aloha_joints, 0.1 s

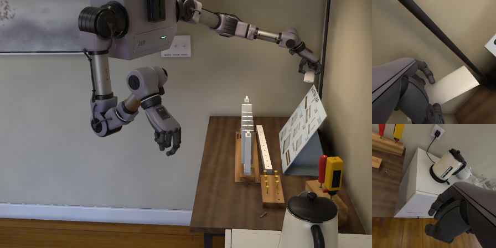R joints -3 3 139 0 -106 0, 370 -288 306, -12 -5 -99, 99 0 -12, 17, tips 15 31 124, 22 63 125, 5 63 126, -11 40 66, -27 37 59. L joints -4 70 62 63 -40 -2, 377 828 278, -8 19 -98, -92 -39 0, 25, tips 15 -20 109, 23 -75 110, 5 -46 63, -12 -43 56, -28 -40 51. Torso joints 673. Base. Camera 1134 -1163 853, -57 73 -37, 79 61 -3
[-0.069, 1.224, 1.084, 1.101, -0.695, -0.033, 0.26, 0.015, -0.020, 0.109, 0.023, -0.075, 0.110, 0.005, -0.046, 0.063, -0.012, -0.043, 0.056, -0.028, -0.040, 0.051, -0.053, 0.057, 2.418, 0.005, -1.844, 0.004, 0.18, 0.015, 0.031, 0.124, 0.022, 0.063, 0.125, 0.005, 0.063, 0.126, -0.011, 0.040, 0.066, -0.027, 0.037, 0.059, 0.673, 0.000, 0.000, 0.000]

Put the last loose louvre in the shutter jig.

[-0.071, 1.225, 1.086, 1.112, -0.748, -0.023, 0.10, 0.016, -0.028, 0.108, 0.022, -0.067, 0.107, 0.005, -0.046, 0.063, -0.012, -0.043, 0.055, -0.027, -0.040, 0.052, -0.029, 0.063, 2.409, 0.061, -1.848, 0.010, 0.20, 0.015, 0.029, 0.124, 0.022, 0.065, 0.125, 0.005, 0.065, 0.126, -0.011, 0.040, 0.066, -0.027, 0.038, 0.059, 0.673, 0.000, 0.000, 0.000]
